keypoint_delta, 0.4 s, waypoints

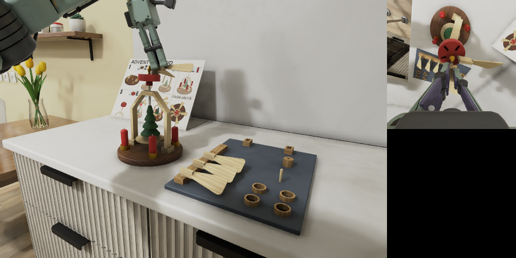R -92 7 649, 28 96 -4, 11 0 99, 7. Base. Camera 268, 0 28 96, 100 -2 0

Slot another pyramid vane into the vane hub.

R500503500500499506499499492 B500500500
